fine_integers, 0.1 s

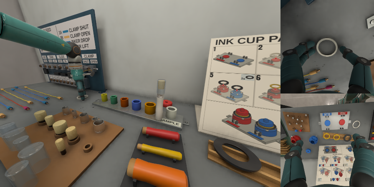R 261 -356 305, 1 -2 -100, 1 100 -2, 126, tips 0 -75 146, 12 74 147, -12 74 147. L 496 556 16, 0 1 -100, -53 -85 -1, 65, tips 0 42 145, 12 -40 146, -12 -40 146. Base. Head 26 20. Camera 191 40 209, 85 41 -34, 44 -90 0
26070,-35566,30542,147,31352,-251,12610,0,-7489,14559,1152,7363,14674,-1152,7363,14674,49643,55622,1618,-30106,8618,-32,6496,0,4175,14538,1151,-4032,14643,-1151,-4029,14644,0,0,0,4510,3497

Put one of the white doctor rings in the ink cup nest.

26108,-35514,30587,147,31351,-257,12610,0,-7487,14560,1151,7360,14675,-1152,7360,14675,49643,55627,1768,-30065,8598,-27,6494,0,4176,14558,1152,-4038,14641,-1152,-4038,14641,2,0,0,4494,3503
